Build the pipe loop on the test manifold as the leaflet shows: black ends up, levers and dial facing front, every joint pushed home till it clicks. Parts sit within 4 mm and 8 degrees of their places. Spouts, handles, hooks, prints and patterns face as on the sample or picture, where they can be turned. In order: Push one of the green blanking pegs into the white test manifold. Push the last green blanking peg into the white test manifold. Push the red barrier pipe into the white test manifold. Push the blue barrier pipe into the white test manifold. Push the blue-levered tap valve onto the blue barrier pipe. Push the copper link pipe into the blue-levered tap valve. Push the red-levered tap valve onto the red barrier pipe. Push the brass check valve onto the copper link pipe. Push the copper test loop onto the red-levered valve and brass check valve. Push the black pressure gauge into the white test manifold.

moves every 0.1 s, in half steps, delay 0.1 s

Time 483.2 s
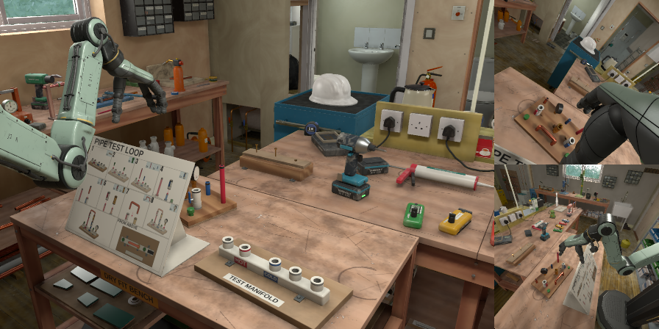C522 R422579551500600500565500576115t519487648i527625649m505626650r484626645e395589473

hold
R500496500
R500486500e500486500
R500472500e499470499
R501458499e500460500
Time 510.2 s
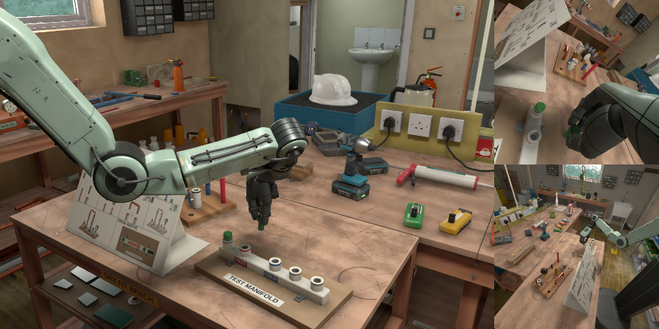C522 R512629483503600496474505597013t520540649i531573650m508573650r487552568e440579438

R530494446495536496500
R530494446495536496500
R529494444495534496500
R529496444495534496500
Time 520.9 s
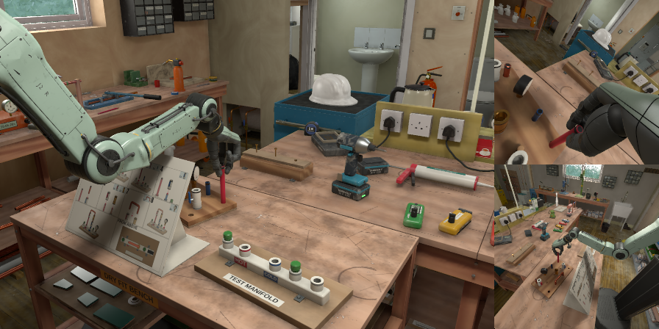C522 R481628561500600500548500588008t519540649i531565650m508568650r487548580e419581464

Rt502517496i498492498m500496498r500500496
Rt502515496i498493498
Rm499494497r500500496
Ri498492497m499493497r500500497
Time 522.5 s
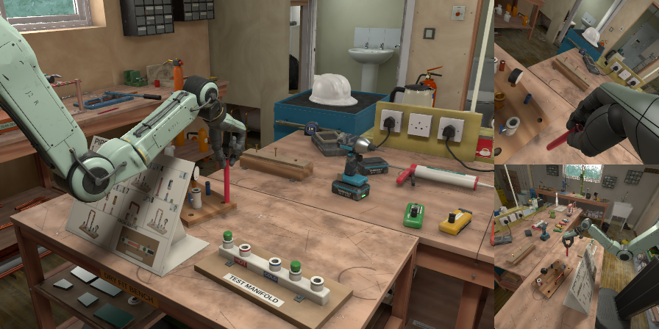C522 R487612534500600501553499584004t519543649i531564650m508568650r487552567e416587451

R519482404498506501500
R521482403498506501500
R521484403498506501500
R521486403498506501500
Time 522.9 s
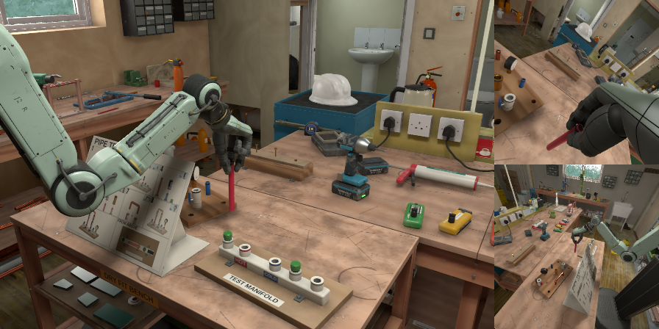C522 R491608513500600501557499582004t519543648i531564650m508568650r487552567e414589442

R520486406498508501500
R520488406498508501500
R521490403498506501500
R521494403498506501500
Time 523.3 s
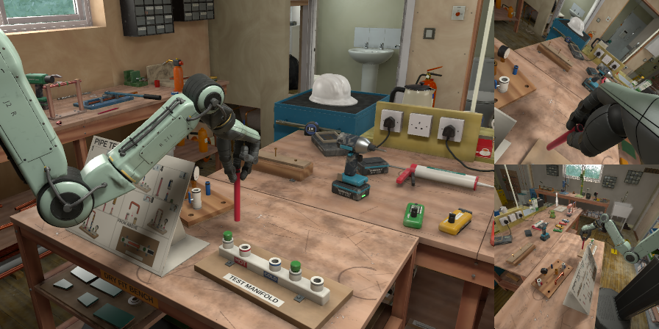C522 R495605491500600501561499579004t519543648i531564650m508568650r487552567e412591435

R519500416498506501500
R515506433498504501500
R510514459
R505520479497502499500
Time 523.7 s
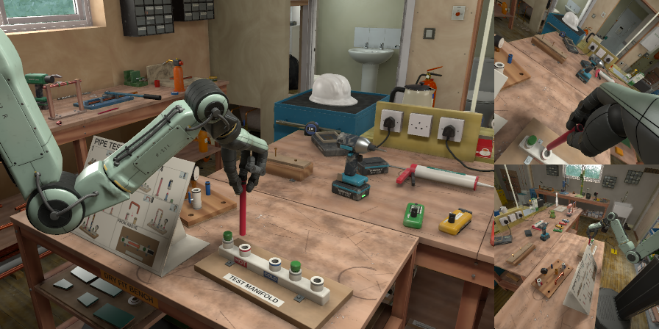C522 R499606476500600501564499577004t519543648i531564650m508568650r487552567e411591431

R501514493
hold
hold
R498508501501500497500
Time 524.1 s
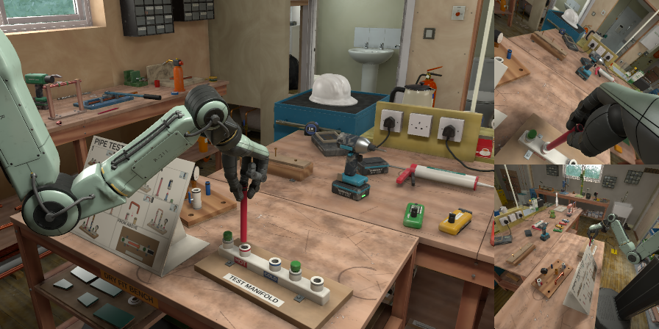C522 R499608476500600500564500577004t519543648i531564650m508568650r487552567e410591431

R496516502502500495500
R496518502503500496500
R498516501
R500514500
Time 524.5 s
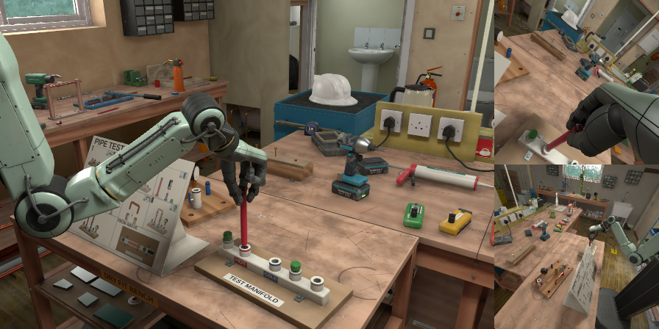C522 R498611476502600501564497577004t519543648i531564650m508568650r487552567e407592430

R500512500
R500512500
R500510500
R500506500
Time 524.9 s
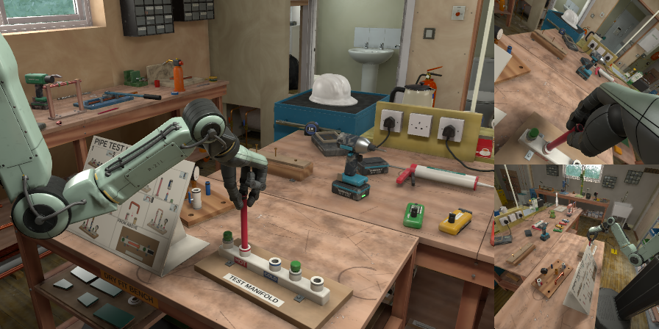C522 R498614476502600502564497577004t519543648i531564650m508568650r487552567e405592429

hold
hold
R500508500t504519493i497489496m499490495
R500518500t504521493i497488496
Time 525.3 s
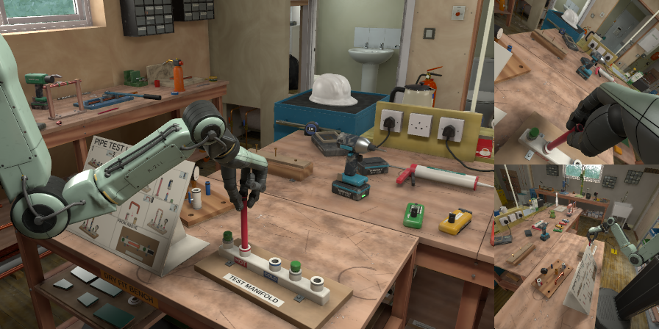C522 R498615476502600502564497577003t519543648i531564650m508568650r487552567e405592429

R498520501
R498516501m500490495
R500512500t504521492i496488495
R500514500
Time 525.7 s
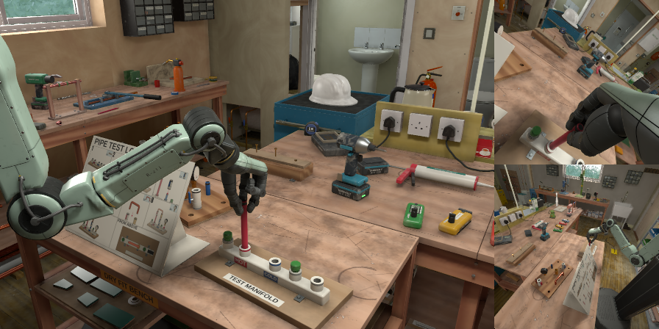C522 R498618476503600502564497577002t519544648i532564650m508567649r487552567e404592429

R500516500500500500500
R498520501
hold
Rt502521492
